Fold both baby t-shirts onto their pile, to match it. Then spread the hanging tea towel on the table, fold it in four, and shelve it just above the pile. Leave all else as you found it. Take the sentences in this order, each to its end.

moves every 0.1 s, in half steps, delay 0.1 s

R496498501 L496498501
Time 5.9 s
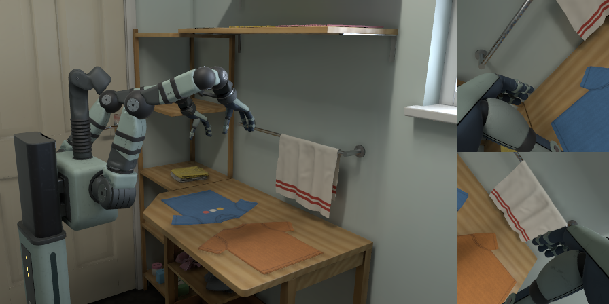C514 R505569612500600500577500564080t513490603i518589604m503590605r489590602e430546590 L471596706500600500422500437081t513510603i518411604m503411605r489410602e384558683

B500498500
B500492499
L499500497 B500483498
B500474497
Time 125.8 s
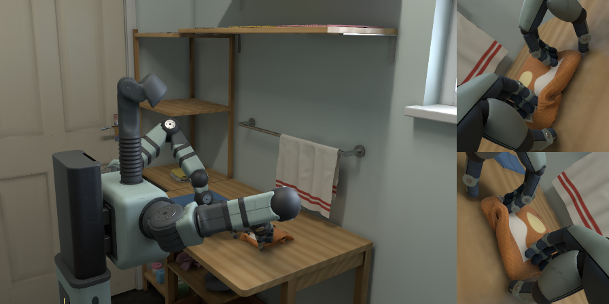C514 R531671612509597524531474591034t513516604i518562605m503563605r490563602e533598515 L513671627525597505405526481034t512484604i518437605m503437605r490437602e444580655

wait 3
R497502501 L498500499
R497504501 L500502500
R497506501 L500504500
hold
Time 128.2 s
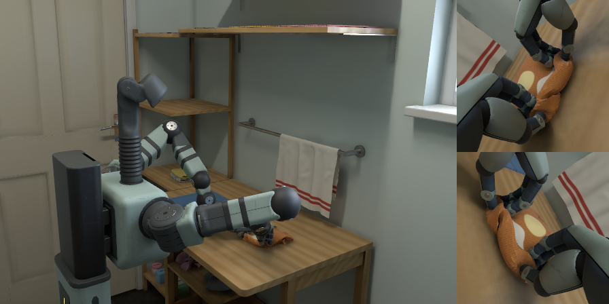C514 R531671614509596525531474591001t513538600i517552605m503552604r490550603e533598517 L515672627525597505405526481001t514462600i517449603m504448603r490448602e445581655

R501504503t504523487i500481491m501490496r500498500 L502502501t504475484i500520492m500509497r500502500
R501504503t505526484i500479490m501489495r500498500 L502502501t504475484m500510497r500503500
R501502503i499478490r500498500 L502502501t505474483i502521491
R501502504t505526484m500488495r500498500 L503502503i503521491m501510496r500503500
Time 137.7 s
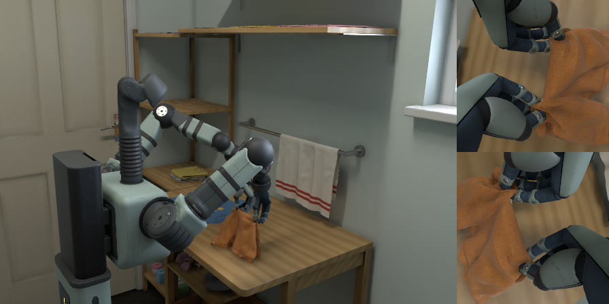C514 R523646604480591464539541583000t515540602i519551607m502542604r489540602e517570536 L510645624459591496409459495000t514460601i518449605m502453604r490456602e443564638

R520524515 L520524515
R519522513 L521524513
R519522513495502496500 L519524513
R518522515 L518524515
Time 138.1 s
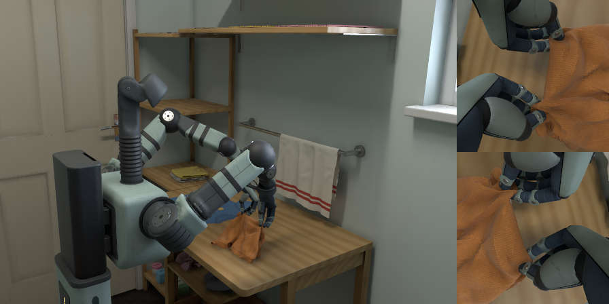C514 R528651607480591464539541583000t515540602i519551607m502542604r489540602e519574540 L515651627459591496409459495000t514460601i518449605m502453604r490456602e447568638

R516522514 L517524512
R517522512 L517522512
R515520512 L515522512
R515520512 L515520512
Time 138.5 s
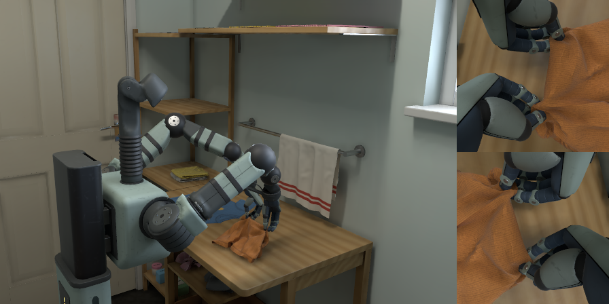C514 R533656610480591464539541583000t515540602i519551607m502542604r489540602e520577544 L519656630459591496409459495000t514460601i518449605m502453604r490456602e451572638

R513520511 L513520511
R514518509e502522524 L514520509
R512516508496502494500 L512518508
R510516508 L512516508
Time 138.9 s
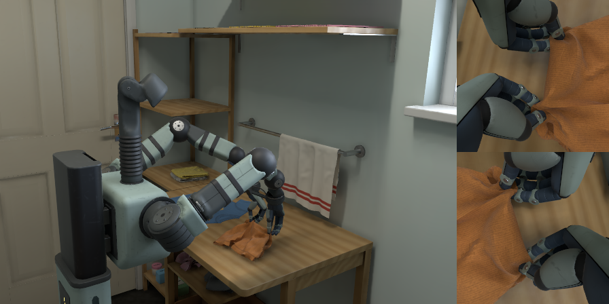C514 R536660613480591464539541583000t515540602i519551607m502542604r489540602e521581548 L523660632459591496409459495000t514460601i518449605m502453604r490456602e455576638

R508514507 L510514508
R508512507 L510512508
R508512507 L508512507
R508512507 L508512507
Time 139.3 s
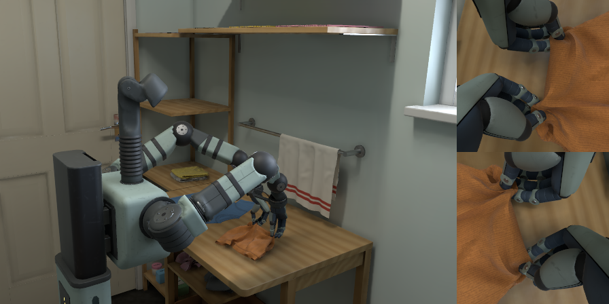C514 R539664614481591464539541582000t515540602i519551607m502542604r489540602e521584550 L526664634459591496409459495000t514460601i518449605m502453604r490456602e457580638

R506510506 L506512506
R506508506 L506510506
R504508506 L507508504
R505508504 L505508504
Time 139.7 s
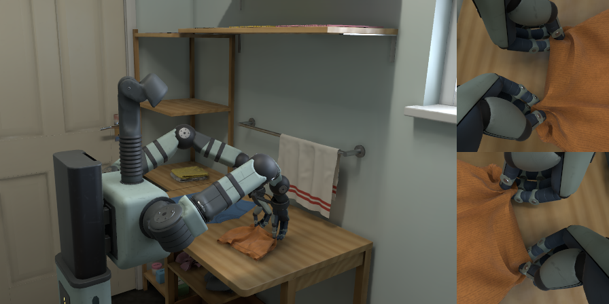C514 R541666616481591464539541582000t515540602i519551607m502542604r489540602e521586552 L527666636459591496409459495000t514460601i518449605m502453604r490456602e459582637

R503508503 L503508503
R503506503 L503506503
hold
hold
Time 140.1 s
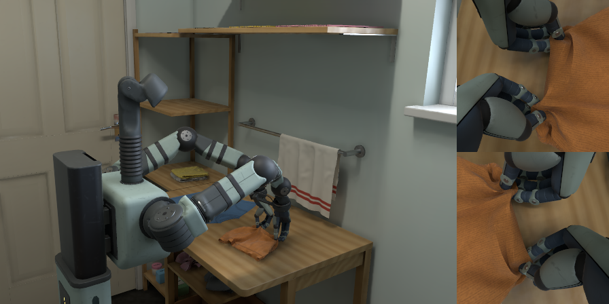C514 R543668617481591464539541583000t515540602i519551607m502542604r489540602e521588554 L529668637459591496409459495000t514460601i518449605m502453604r490456602e461584637

hold
hold
hold
R497500497503500491500 L496500501506498494500
R497500497515498488500t504531479 L495500502508500484500t504475484i499523490m502508496e483496526
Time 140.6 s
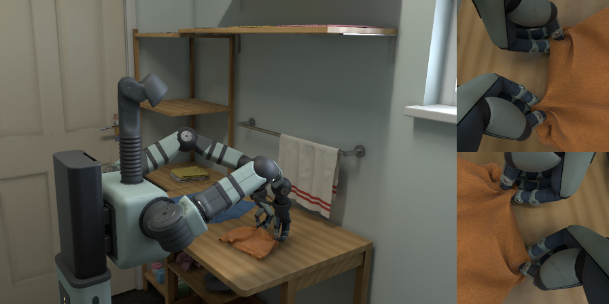C514 R543668617481591464539541583000t515540602i519551607m502542604r489540602e521588554 L529668637459591496409459495000t514460601i518449605m502453604r490456602e461585637

R498498493520498486500t502523487i497477490m502494497r500502500 L492498504507500479500t503479488i499520492m501506497
R500498494520498486500t500507497i498487495m501500499r500505500 L492498504506502477500t502483491i499517493m501505498
R500498494522498486500t498493502i498496498m501505501r500508500 L495496502506502477500t501487494i501515495m500504499
R500498494521498488500t498492502i499495498r500506500 L494498504502502475500t501489495i502514495m501503499
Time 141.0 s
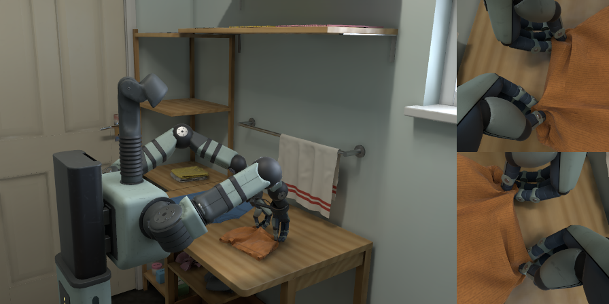C514 R543668617489596476540526588000t515539602i519551607m503543604r489541602e525587545 L529668637473596500404473494000t513460601i515448605m503453604r490456602e456582643

R502498494516498491500t497488502i498497498m501507501r500507500 L494498504500502481500t500494498i501511497m501502499r500499500
R501498496511500493500i499496498m501504500r500502500 L496498505500502487500t498503501i500506499m501500500r500496500
R501498498508500496500t499494500i500503499m500505500r500505500 L499496504501500492500t498513503i500499500m500495501r500492500
R503498499507500498500t500499500i500503500m500501500r500502500 L499496504501500492500t498510503i499501500m500498501r500495500
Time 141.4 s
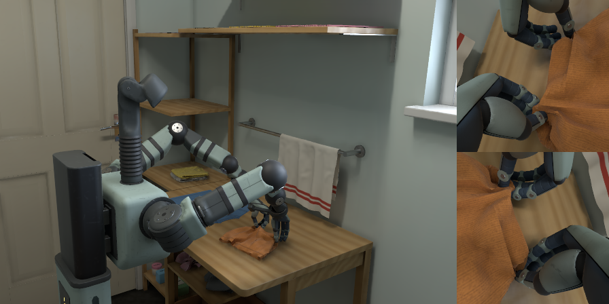C514 R544668617497599487541513590007t512529605i517548605m504549605r489549602e527587538 L529668638487599501401487496000t515462602i518449606m504452605r490455602e451581648

R503498499508500496500t500497500i501506501m500504500r500505500 L499496504501500492500t498513502i499496500m500494501r500494500
R501498498508500496500t501499500m500502500r500503500 L499498504501500492500t499504501i500499500m500499500r500499500
R503496497508500496500t500495500i500506501m500505500r500506500 L499498504501500492500t500504500i500496500m500496500r500496500
R503496497507500498500t500499500i500502500m500501500r500502500 L497498503500500494500t500499500i501500500m500501500r500499500
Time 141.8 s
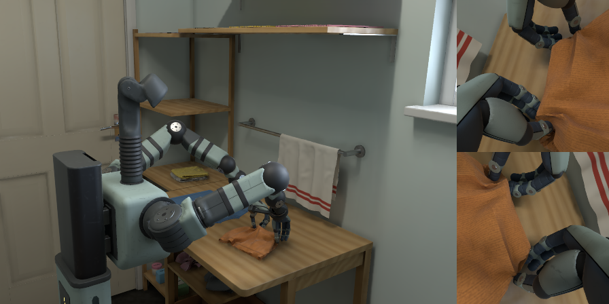C514 R545668617499600493541507591014t512526605i518552605m504553605r489553602e528587535 L530668639492600501400492495015t512475605i517448606m504447606r490448602e449581650

R501496496507500498500t500496500i500504500m500504500r500504500 L497496503500500494500t500503500i500497500m500497500r500496500
R501494496505500498500t500494500i500506500m500506500r500506500 L496494505501500492500t500506500i500494500m500494500r500494500
R502488494503500497500t500493500m500507500 L494488506t500508500i500492500m500492500r500492500
R501480492503502499500 L491482508499498497500
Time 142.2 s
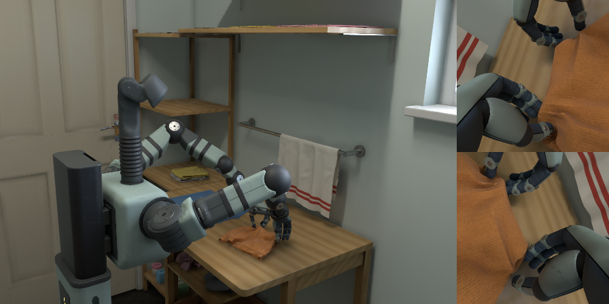C514 R546667616500600498541502591022t512522605i518557605m504557605r489558602e529588532 L530667640498600502400498495020t512477605i518445606m504445606r490444602e448580652

R501470490i500502500 L489470507500496500500
R500462487500504500500 L487460506500496500500
R501456484 L485456507
R500456481500504500500 L484456509500498500500
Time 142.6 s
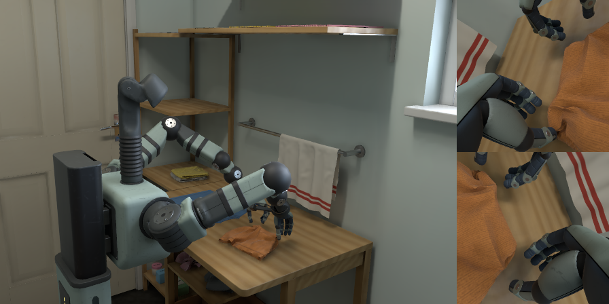C514 R547662614501600499543501590032t512517604i518561605m504562605r489562602e528585529 L528662641498600502400498493031t512482605i518439606m504439606r490438602e444577652

R501458479500504500500e495486477 L482458511500496500500
R498462474500504500500e496488475 L476462509500494500500
R494462468500504500500e493486470 L468462506
R491460463500506500500 L463462504500496500500
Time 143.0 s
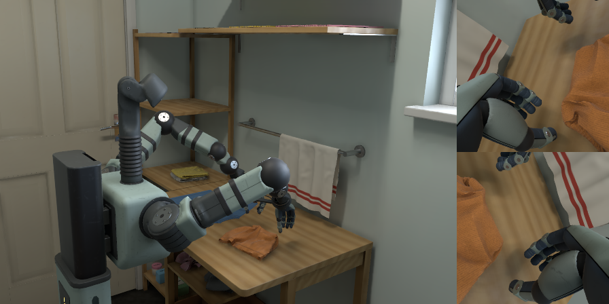C514 R547653610501600499545501589032t512517604i518562605m504562605r489562602e526581523 L524653644498600501400499490031t512483605i518439606m504439606r490438602e438572653

R488460456 L454460503500494500500
R485460451498504499500 L451460502500494500500
R483460444498506499500 L445460500500496500500
R482460441500506500500 L441460501500496500500
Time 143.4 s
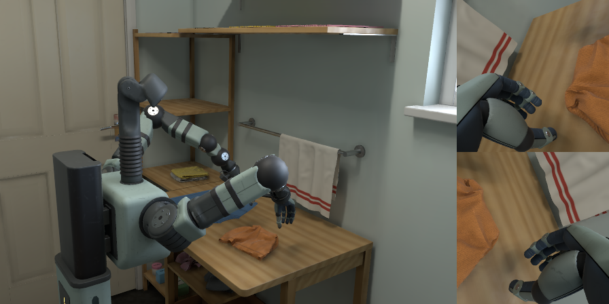C514 R545645601501600498548501588032t512517604i518562605m504562605r489562602e524577514 L515645645499600501401499487031t512483605i518439606m504439606r490438602e429566654

R480460436500504500500 L434460501500496500500
R479462438500504500500 L437462499499496502500
R486474459 L458476498
R494490485 L485490499500498500500
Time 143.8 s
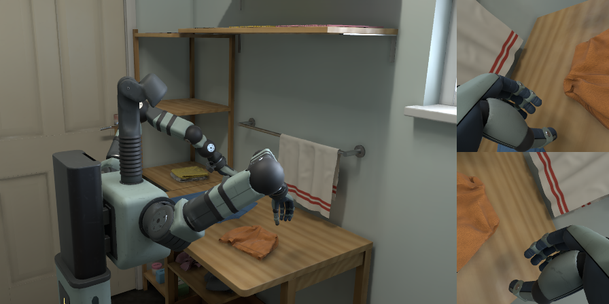C514 R541637588501600499551500586032t512517604i518562605m504562605r489562602e519575500 L503637645499600501401499484031t512483605i518439606m504439606r490438602e415561654

L499500502
hold
hold
hold
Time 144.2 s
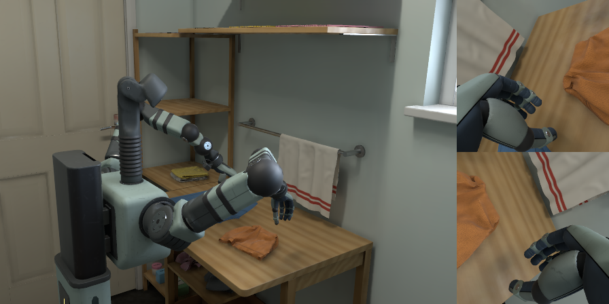C514 R541636586501600498552501586032t512517604i518562605m504562605r489562602e519575499 L501636645499600501401499483031t512483605i518439606m504439606r490438602e413561654

L497498497
R497498497 L497498497
hold
hold
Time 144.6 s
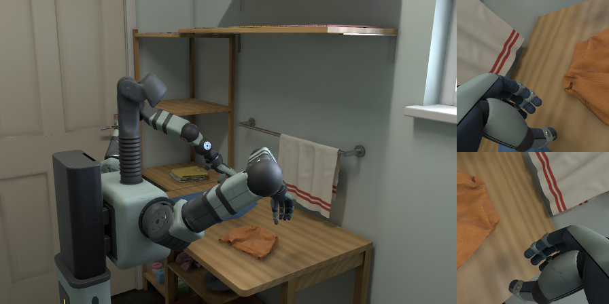C514 R541636586501600498552501586032t512517604i518562605m504562605r489562602e518575498 L501636644499600501401499483031t512483605i518439606m504439606r490438602e413561654

R498498499
hold
R496502501 L497504497
R493510502 L497510490
R488518504500498500500t500501500i500499500m500499500 L497518484
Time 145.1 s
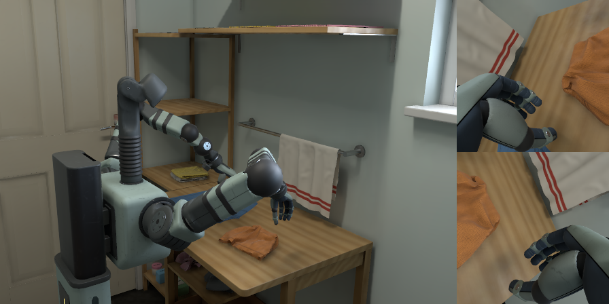C514 R540636586501600498552501586032t512517604i518562605m504562605r489562602e518575498 L500636644499600501401499483031t512483605i518439606m504439606r490438602e413561654

R485524506 L496524480
R485526506500496500500t501502500m499500500r500499500 L495526477t500499500i500501500m500501500r500501500
R483528507t500501500m500499500 L493528477
R481532506502496501500t500501500i500499500m500500501e514516509 L494532475i500502500r500502500
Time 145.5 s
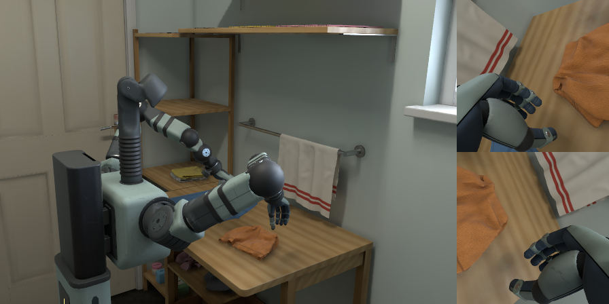C514 R538642587501600498550501587030t512518604i518561605m503561605r489561602e520576500 L500642640499600501401499483031t512482605i518439606m504439606r490438602e416561654

R480534508t500505499i500496499m500499500r500499500e516518510 L492534474r500501500
R480534508502496501500t500501500i500499500 L495534473t500499500m500501500r500501500
R480534508t500503500i500498500m500499500r500499500 L493536472
R480534508500496500500t501506499i500497500m500498500r500499500 L493536472499502497500t500498500i500501500m500502500r500501500
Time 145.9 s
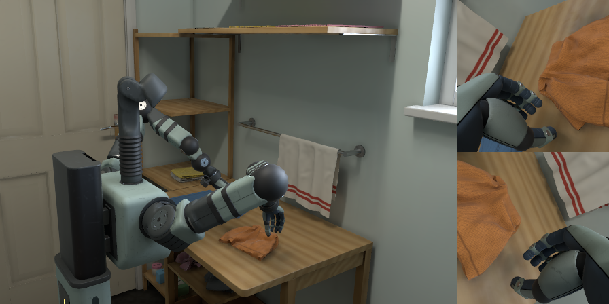C514 R534649589501600499548500588026t513521604i518559605m503560605r489560602e522579502 L499649634499600501401499483029t513481605i518441606m504440606r490440602e421562653

R480534508t500499500i499500500m501500500 L493534472
R480532508500496500500t500499500i500500501m500498500r500498500 L495532473i500501500r500502500
R481532506i500501500 L495532473r500501500
R484530505502496501500t500500501i500499500m499500500 L494530475t500499500i500501500m500501500r500501500
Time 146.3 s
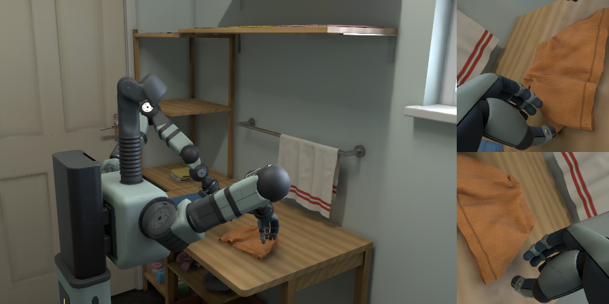C514 R530657591501600499546500589024t513522604i517558606m504559605r489559602e524581505 L498657628500600501401500484026t513480605i518442606m504442606r490441602e426563652

R483528507t500500501m500499500 L495528477
R485524506m500499500 L496524480r500501500
R485520506500498500500 L495520484
R490512503 L496514488
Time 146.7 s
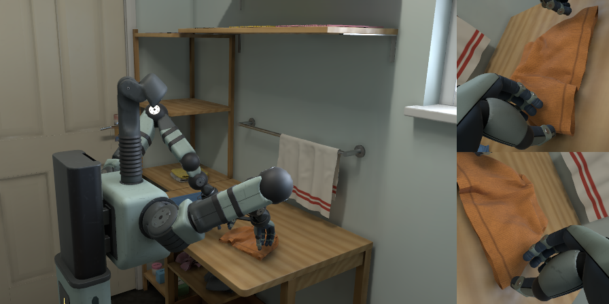C514 R528663592500600500544500590023t513521605i517557605m503558605r489558602e526583508 L498662624500600501401500484024t513479605i518442606m504442606r490442602e433565649

R494506500t500500499 L496506494
hold
hold
hold
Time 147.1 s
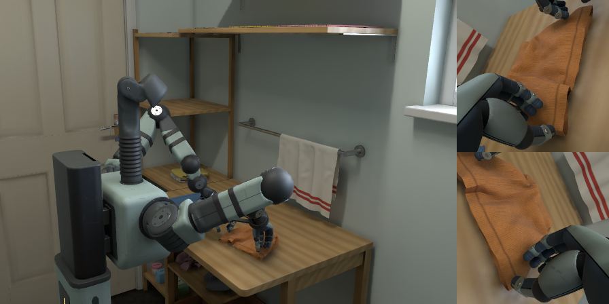C514 R527664592500600500544500590023t513522604i517557605m503557605r489558602e527584509 L497664623499600500401500484024t513479605i518442606m504442606r490442602e435565648

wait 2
R501500503 L499500502
L501500503
hold
L498500499
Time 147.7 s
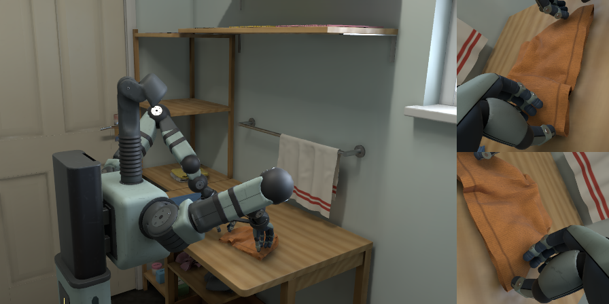C514 R527664592500600500544500590023t513521604i517557605m503557605r489558602e527584510 L498664623500600500401500484024t513479605i518442606m504442606r490442602e435566649

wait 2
R498502499 L498504499
R498508499 L496508499
R496510499 L496510499
R496510499 L496510499
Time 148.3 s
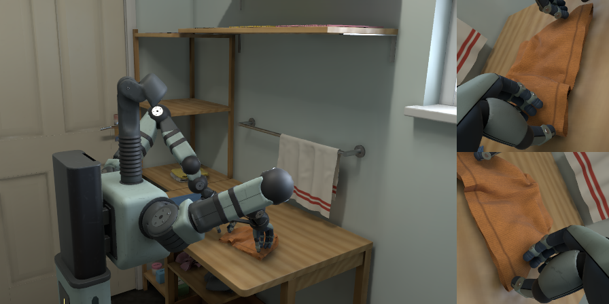C514 R527665592500600500544500590023t513521604i517557605m503557605r489558602e527584510 L498665623500600500401500484024t513479605i518442606m504442606r490442602e436566649

R496510499 L496510499
R496510499 L496510499
R498510499 L498512499
R498510499 L498512499498500499500
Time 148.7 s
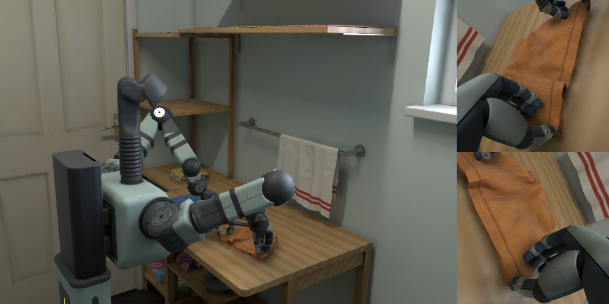C514 R527667592500600500544500590023t513521604i517557605m503557605r489558602e528585510 L497667623500600500401500484024t513479605i518442606m504442606r490442602e437567649

R498510499 L498510499
R496510499 L496510499
R496510499 L496510499e508514509
R496510499 L496510499501500498500
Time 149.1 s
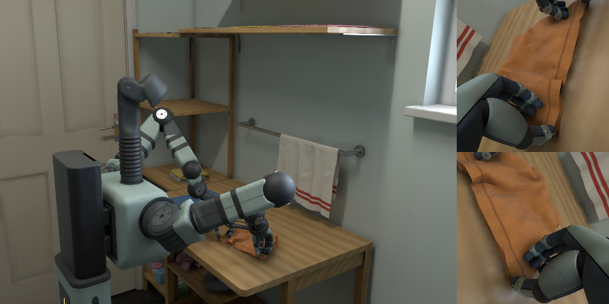C514 R527670592500600500544500590023t513521604i517557605m503557605r489558602e529587511 L497670622500600500401500484024t513479605i518442606m504442606r490442602e439569650

R496510499 L498510499
R496512499500498500500 L496510499
R496512499 L496510499
R499496497 L498496499
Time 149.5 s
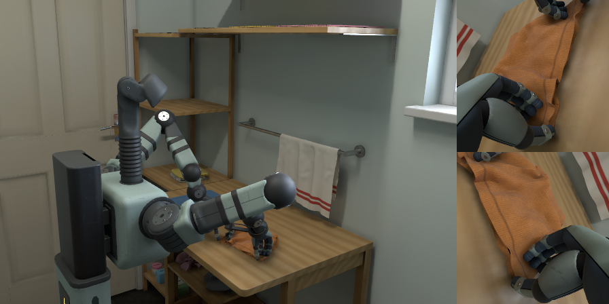C514 R526672592500600501543499590023t513521604i517557605m503557605r489558602e529588511 L497672622501600500401501484024t513479605i518442606m504442606r490442602e440571651

R499496497i501501500
hold
hold
hold
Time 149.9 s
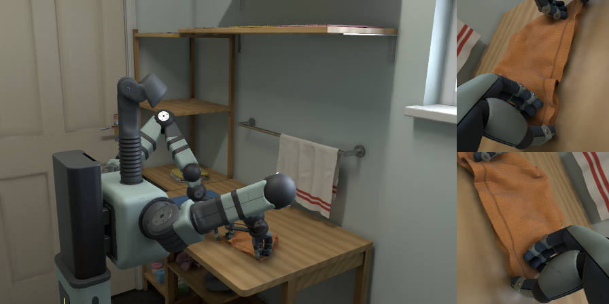C514 R527671592500600500543500590023t513521604i518557605m503557605r489558602e529588511 L497672622500600500401500484024t513479605i518442606m504442606r490442602e440571650

R498500499500502500500
hold
R498502499500500500500 L497502501
L497504501
R498504499 L498504499
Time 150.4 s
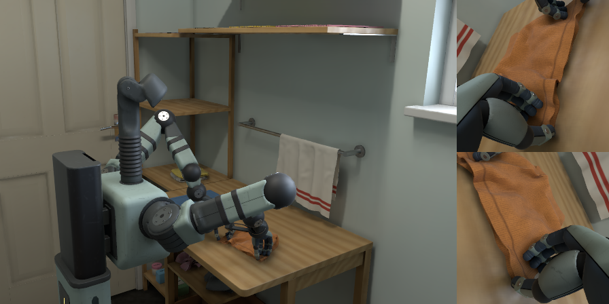C514 R527671592500600500544500590023t513521604i518557605m503557605r489558602e529588511 L497672622500600500401500484024t513479605i518442606m504442606r490442602e440571650

Rm500501501 L500504500
Ri500501501 L498506499
R498504499m500501500r500498500 L498506499t500496499i500503499m500502499r500504500
R499504502t501509498i500495499m500497499r500494500 L500504500t500492498i500505499m500503499r500507500
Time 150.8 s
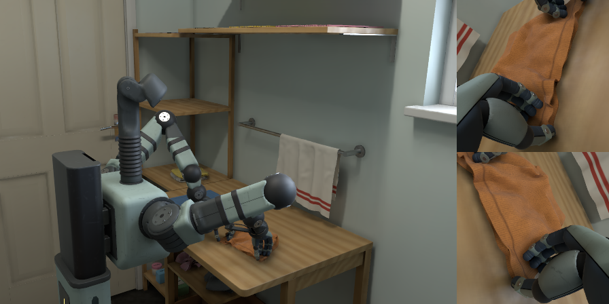C514 R527672592500600501544499590023t513521604i518557605m503557605r489558602e529588511 L497673622501600500401501484024t513479605i518443606m504443606r490442602e441572651

Rt502521493i499488496m500494498 Lt501485496i500508498m500504499r500506500
R499504502t504531486i499482493m500490497 L502502501t502479492i499512496m500506498
R499502502t504530484i499482493m500490497r500497500 L500502500t504472486i499516494m500509497r500502500
R499502502t503521488r500497500 L500502500i499514494m500508497r500502500
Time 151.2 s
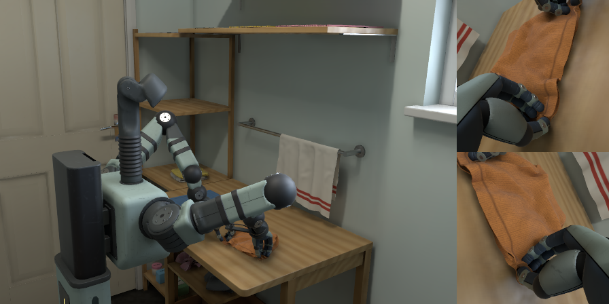C514 R527672593500600501544500590000t514537600i517548603m503552603r489553602e529588512 L498674623501600500401501484005t514466601i518451603m504447604r490449602e441572651

R499502502t503522487i500484493m501493497r500497500 L500502500t503477487i500515494m500507498r500502500
R499502502t503521488m501493498r500497500 L502502501t503478488r500503500
R501502504t503522487i499482492m501492497r500497500 L502502501t503477486i499517493m500505499
Rr500497500 L503504499t503481489i496515494r500503500
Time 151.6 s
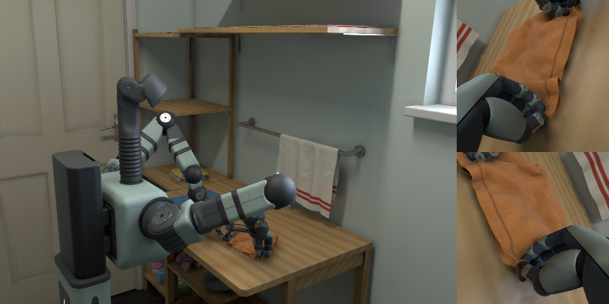C514 R527672593500600500544500590000t516539599i520549603m504549603r489549602e529588512 L498674623501600500401501484000t514459599i521453603m503453602r490451602e441573651

R499504502t502524485i496481492m500490496r500497500 Lm501506498r500503500
R499504502t502523486 L500504500t504483490r500503500
R501504504t502524485i497480491 L501504503t505478486i497518492m501508497r500503500
Rt503525484i499479490r500498500 L501504503t505477485i498519491m500509496
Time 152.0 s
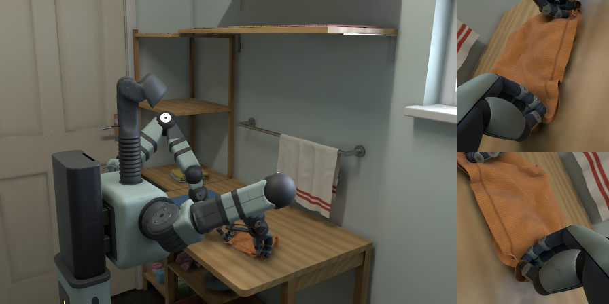C514 R527672593500600501543499590000t515539600i517549604m504548604r489546602e530588513 L499674622501600500401501484000t512458599i519454604m504454603r490454602e442573651

R501504503m500490496 L502504501t505476484i498519490
R502504501 Li497519490m500509496r500502500
Rt504526484i499478490 Lt506475483i498520489
Rt504526483
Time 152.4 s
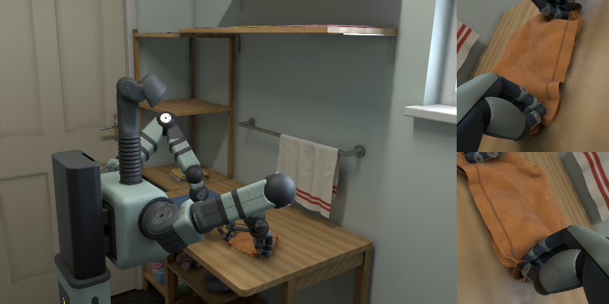C514 R527672594500600501543499590000t514539600i518549604m502547604r489544602e530588513 L499674622501600500401501484000t512458600i518455604m503455604r490457602e442573651

Rr500499500 Li498514492m502510495r500501500
Rt504527482i498477489m502490495 Lt506477484
hold
Rr500499500
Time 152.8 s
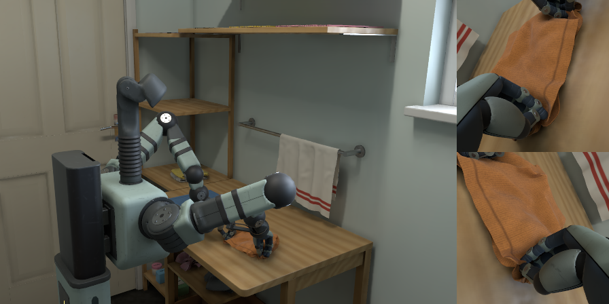C514 R528672594500600501543499590000t514539601i518549605m502547604r489544602e530588513 L499674623501600500401501484000t512455599i518461602m503454604r490458603e442573651

hold
R498502499t503528482m501489495 L497498501
R498494499 L499490502
R498486499497502501500 L499480504m500512495
R500478500r500499500 L501472504500498500500
